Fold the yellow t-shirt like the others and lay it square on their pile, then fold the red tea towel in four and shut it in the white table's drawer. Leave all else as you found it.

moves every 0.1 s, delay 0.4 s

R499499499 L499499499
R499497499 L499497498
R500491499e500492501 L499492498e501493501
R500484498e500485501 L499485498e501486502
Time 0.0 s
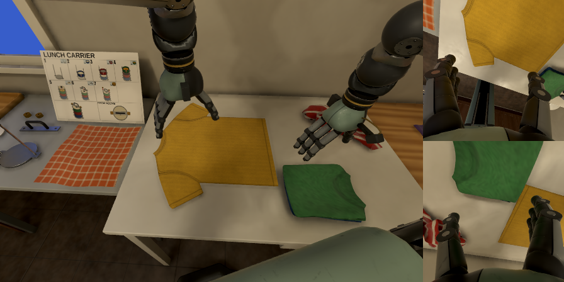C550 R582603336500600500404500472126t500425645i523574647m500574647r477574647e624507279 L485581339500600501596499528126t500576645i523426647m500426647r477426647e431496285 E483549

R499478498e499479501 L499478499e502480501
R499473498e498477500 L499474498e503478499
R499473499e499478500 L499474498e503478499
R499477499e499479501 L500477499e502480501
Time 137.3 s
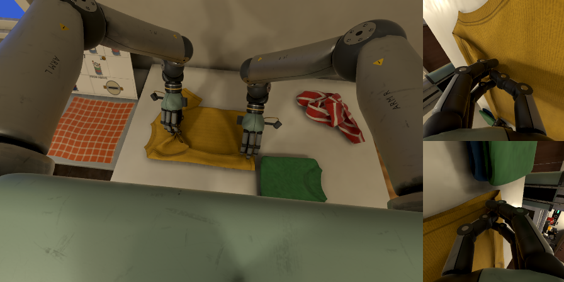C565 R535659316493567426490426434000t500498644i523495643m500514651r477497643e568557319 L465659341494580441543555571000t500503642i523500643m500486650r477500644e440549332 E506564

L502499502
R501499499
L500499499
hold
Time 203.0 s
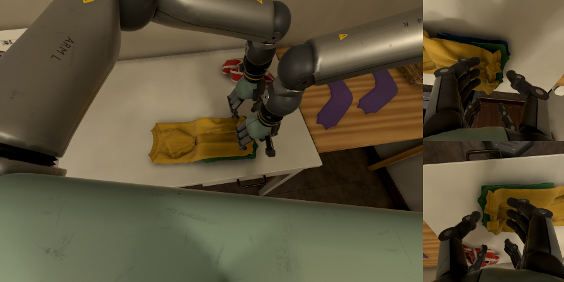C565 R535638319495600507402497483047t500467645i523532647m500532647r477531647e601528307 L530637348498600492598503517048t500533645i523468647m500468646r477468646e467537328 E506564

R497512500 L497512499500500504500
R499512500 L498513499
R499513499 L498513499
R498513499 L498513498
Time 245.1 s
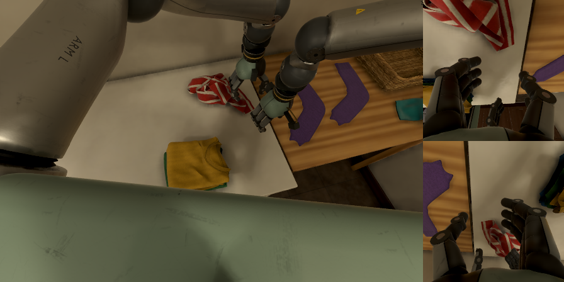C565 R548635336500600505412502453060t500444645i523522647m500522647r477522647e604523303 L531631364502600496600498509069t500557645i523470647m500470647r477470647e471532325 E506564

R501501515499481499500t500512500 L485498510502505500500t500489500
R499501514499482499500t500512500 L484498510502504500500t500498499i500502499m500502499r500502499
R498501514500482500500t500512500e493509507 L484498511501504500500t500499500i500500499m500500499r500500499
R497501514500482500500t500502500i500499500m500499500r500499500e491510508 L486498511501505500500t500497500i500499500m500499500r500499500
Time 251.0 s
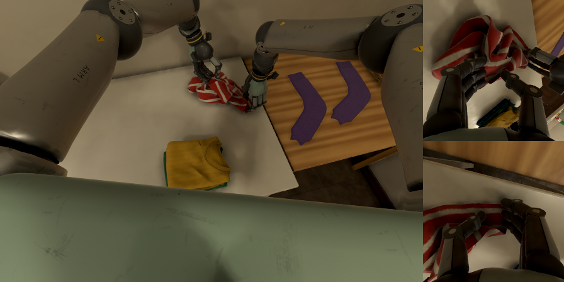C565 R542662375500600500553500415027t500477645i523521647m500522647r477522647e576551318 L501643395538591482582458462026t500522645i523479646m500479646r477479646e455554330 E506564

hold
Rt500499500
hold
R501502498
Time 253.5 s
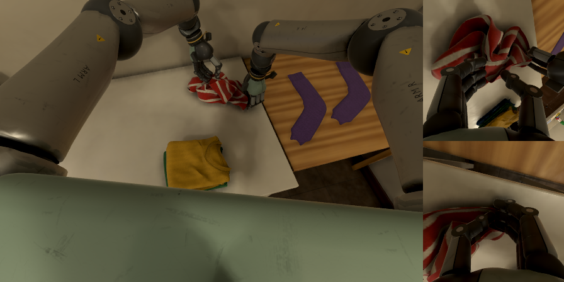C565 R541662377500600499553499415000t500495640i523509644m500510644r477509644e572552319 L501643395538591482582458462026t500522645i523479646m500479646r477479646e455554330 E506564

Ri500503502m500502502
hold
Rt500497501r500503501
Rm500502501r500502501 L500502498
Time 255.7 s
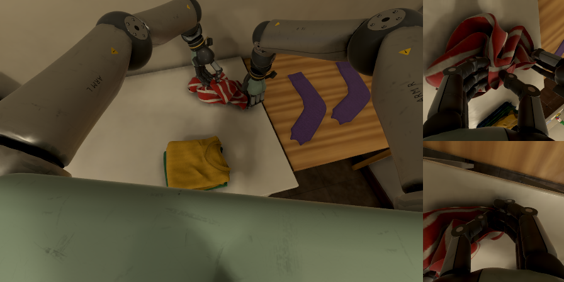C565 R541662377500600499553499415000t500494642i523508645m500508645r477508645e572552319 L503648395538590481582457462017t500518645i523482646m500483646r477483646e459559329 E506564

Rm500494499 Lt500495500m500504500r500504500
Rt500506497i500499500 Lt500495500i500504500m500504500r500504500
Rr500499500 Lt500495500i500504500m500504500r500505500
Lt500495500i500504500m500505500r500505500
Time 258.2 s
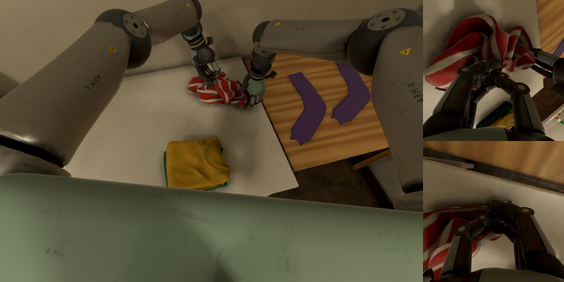C565 R541662377500600499553499415000t500496642i523503644m500509645r477503643e572552319 L503647395538591482582458462000t500502645i523502643m500486649r477504644e459558330 E506564

R500486498 L499490496502497503500
R499488499t500506498 L499491497502497503500
R499491499 L499493497501498502500
Rr500499500
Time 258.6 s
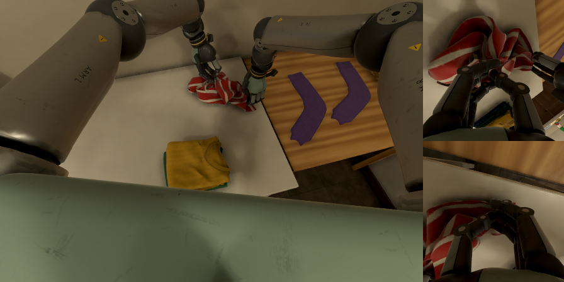C565 R541659376500600500553500415000t500497641i523503644m500509646r477503643e573550319 L503644394535592485585462465000t500502644i523502643m500486649r477504644e457554330 E506564

Rm500491497
Rt500506497i500499500
Rr500499500
hold
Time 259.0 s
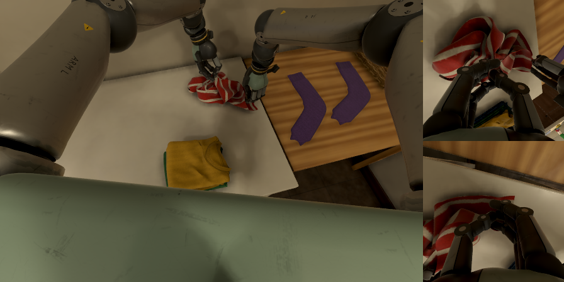C565 R541655377500600500553500415000t500498642i523502644m500510647r477503643e575547319 L503641395532594488588466467000t500501644i523502643m500486649r477504644e454550331 E506564

Rt500506497r500499500
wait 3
Rm500490496
Ri500499500
hold
Rt500506497
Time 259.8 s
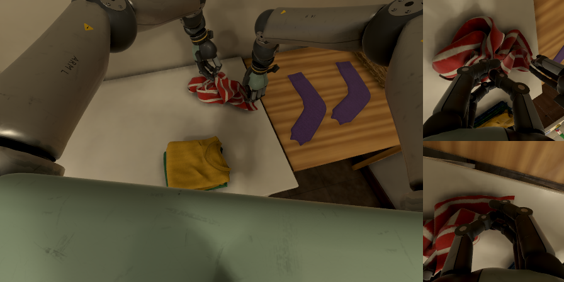C565 R541655377500600500553500415000t500498642i523501644m500510647r477501643e575547319 L503641395532594488588466467000t500501644i523502643m500486649r477504644e454550331 E506564

hold
hold
Rr500499500
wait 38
R501499498t500503498i500503501m500493497r500503501
R502499497500501499500t500490502i500514503m500504499r500514503
R504500497t500479503i500521503m500515500r500521503
R505502496500502499500t500474503i500523502m500520500r500523502
R505503496500502499500t500476502i500519500m500517500r500519501
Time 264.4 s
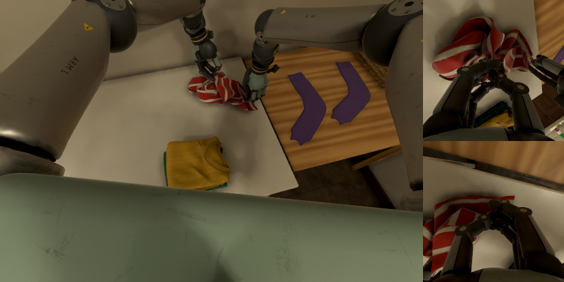C565 R541655377500600500553500415000t500498642i523500644m500510647r477500643e575547319 L503641395532594488588466467000t500499643i523502643m500485649r477504644e454550331 E506564

R503503497500502499500i500513500r500513500
R502503498500501499500t500492500i500507500
R501504498r500503500
R500504498
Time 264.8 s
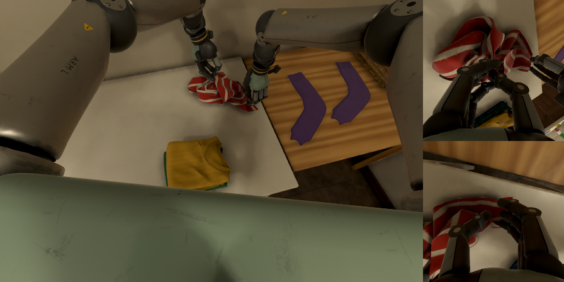C565 R542655376502600500551499414022t500482644i523519647m500522647r477519646e576547319 L503641395532594488588466467000t500499643i523502643m500485649r477504644e454550331 E506564

R500505498
R500504499
R500503499
hold
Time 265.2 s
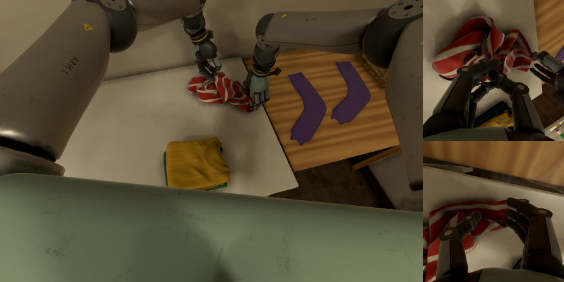C565 R543657375503600500550498413046t500468645i523531647m500531647r477531647e575548319 L503641395532594488588466467000t500499643i523502643m500485649r477504644e454550331 E506564

hold
hold
hold
hold
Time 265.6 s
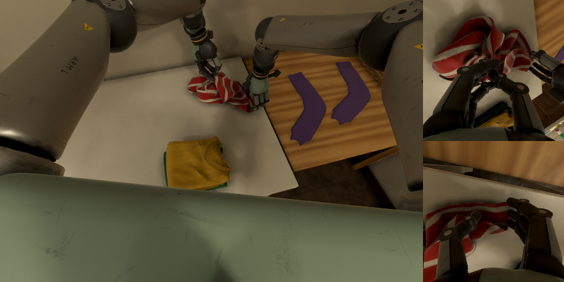C565 R543659375503600500550498414046t500467645i523531647m500531647r477531647e575550319 L503641395532594488588466467000t500499643i523502643m500485649r477504644e454550331 E506564

R499498498
hold
hold
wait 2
R500501499
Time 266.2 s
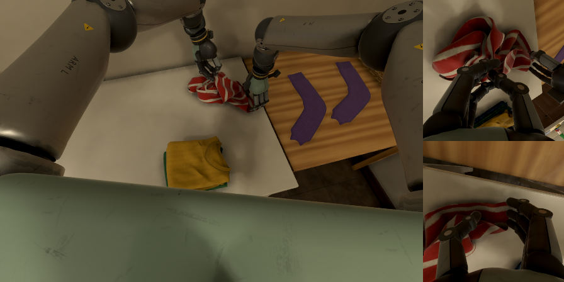C565 R543659375503600500550498414046t500467645i523531647m500531647r477531647e575550319 L503641395532594488588466467000t500499643i523502643m500485649r477504644e454550331 E506564

R500505499
R500508498500501499500
R501509498
R501508499
R501507498
R501506498 L500499498
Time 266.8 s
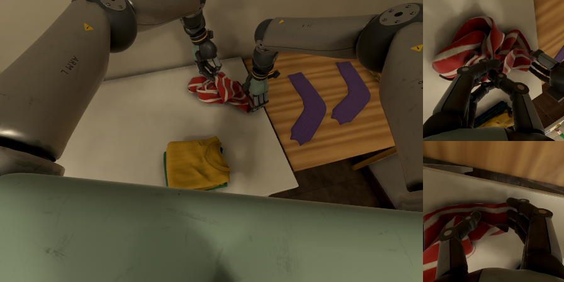C565 R543661375503600500550498413046t500467645i523531647m500531647r477531647e574550319 L503641395532594488588466467000t500499643i523502643m500485649r477504644e454550331 E506564

R501504498t500499500
hold
R501503498m500500501
hold
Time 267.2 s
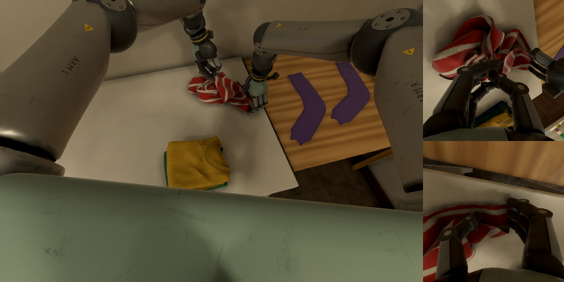C565 R543662376503600500549498413046t500467645i523531647m500531646r477532646e573552320 L503641395532594488588466467000t500499643i523502643m500485649r477504644e455550331 E506564

Rt500499501
Rr500499501
hold
Rt500498501
R501503499
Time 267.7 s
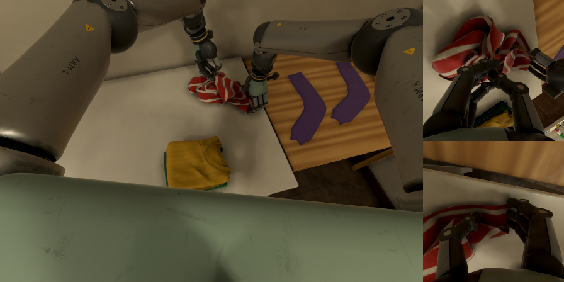C565 R543662376503600499549498413046t500467645i523531647m500531646r477532646e573552319 L503641395532594488588466467000t500499643i523502643m500485649r477504644e455550331 E506564

hold
Rt500498500
hold
hold
hold
hold
Rr500500499
hold
hold
hold
hold
hold
hold
hold
Rr500500501
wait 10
Rm500501500
hold
hold
hold
hold
hold
Rt500501500i500498500m500498500r500498500
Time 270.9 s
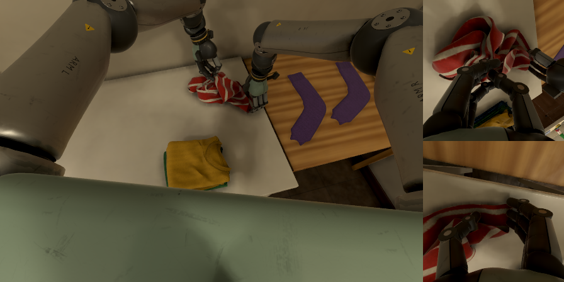C565 R543662376503600499549498413047t500467645i523531647m500532646r477531647e573552319 L503641395532594488588466467000t500499643i523502643m500485649r477504644e455550331 E506564

R500503499t500505500i500494500m500495500r500494500
R500503500t500509500i500491500m500491500r500491500
R499503500t500512500i500489500m500489500r500489500
R499503500t500512500i500489500m500488500r500488500
Rt500511500i500495500m500494500r500495500
R500503499t500505500i500495500m500495500r500495500
R500503499t500505500m500496500r500496500
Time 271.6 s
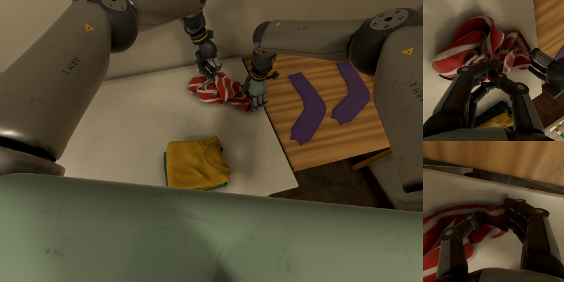C565 R543662377503600500549498413037t500471645i523525647m500526646r477526646e573552319 L503641395532594488588466467000t500499643i523502643m500485649r477504644e455550331 E506564

R500503499t500505498i500496499m500497499r500497499
R500503499t500510496i500494498m500495499r500495499
R500503499t500514494i500492497m500494498r500493498
Rt500511496i500494498
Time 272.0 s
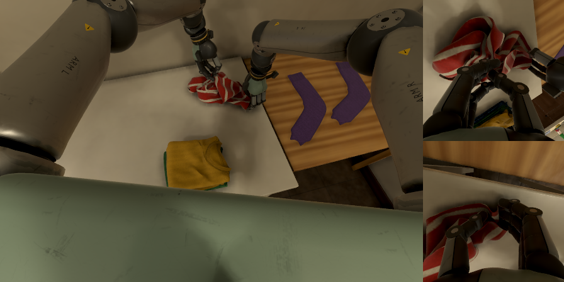C565 R543662378503600500549499413019t500480645i523517647m500517646r477517646e572552319 L503641395532594488588466467000t500499643i523502643m500485649r477504644e455550331 E506564

R500502499500500500500m500497499
Rt500502500i500499500m500498500
R500502498t500499501i500501501m500499501r500501501
R500503498t500497502m500500501r500502501
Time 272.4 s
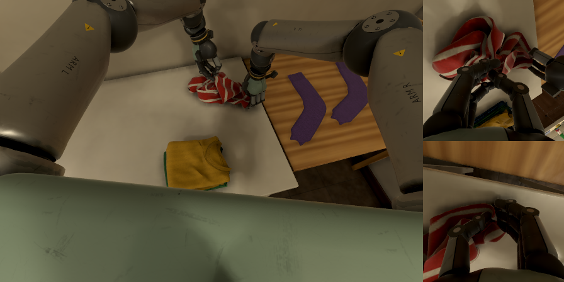C565 R542663378503600500550498413003t500490641i523509645m500511645r477511645e570553319 L503641395532594488588466467000t500499643i523502643m500485649r477504644e455550331 E506564

Rt500496502i500502501m500501501
Rt500496502i500502501m500501502r500503502
Rt500496502m500502502
Rt500496502i500502501
hold
Rt500496502
hold
Rr500503501
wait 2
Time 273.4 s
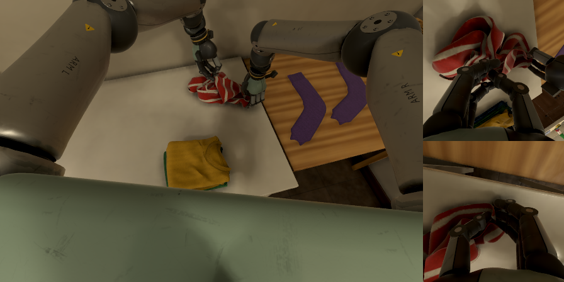C565 R542662378503600500549498413004t500489643i523511646m500511645r477511645e570553320 L503641395532594488588466467000t500499643i523502643m500485649r477504644e455550331 E506564

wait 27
Rt500499501i500499500m500500501r500500501
Rt500504499i500497499m500498500r500498500
Rt500508497i500494498m500495499r500496499
Rt500509496i500494498r500495499
Rm500495499r500496499
Rt500508497
Ri500498500
hold
hold
